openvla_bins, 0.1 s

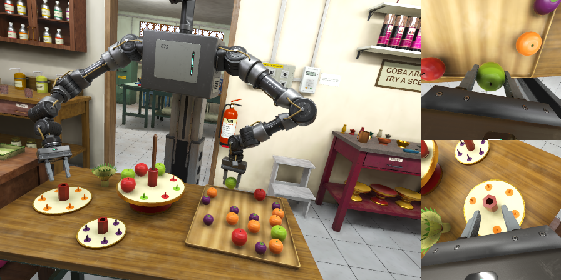R -595 145 952, 35 91 -19, -70 12 -71, 46. L 98 208 1150, -13 95 28, -93 -22 30, 53. Base. Camera 578, 13 -95 -29

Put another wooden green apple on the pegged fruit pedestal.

128 128 128 128 128 128 107 115 122 116 129 130 128 101 128 128 128
